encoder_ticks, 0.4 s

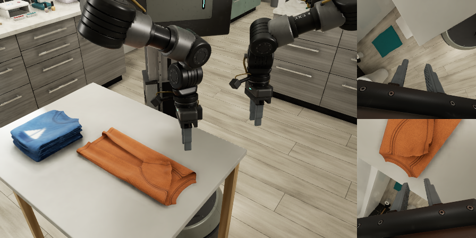R joints 92 0 -118 113 -70 -20 117, 428 -47 112, 22 -2 -97, -97 9 -22, 33. L joints 91 23 -125 139 -69 -36 107, 360 203 112, 21 -2 -98, -97 9 -21, 36. Torso joints 855. Base. Camera 1114 -228 702, -80 18 -58, 22 98 0
3093,2044,709,3332,1257,1817,3382,33,3080,2310,631,3628,1261,1634,3265,36,855,0,0,2048

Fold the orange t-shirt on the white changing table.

3094,2047,709,3338,1257,1814,3385,33,3082,2302,630,3630,1257,1634,3275,36,855,-11,0,1996
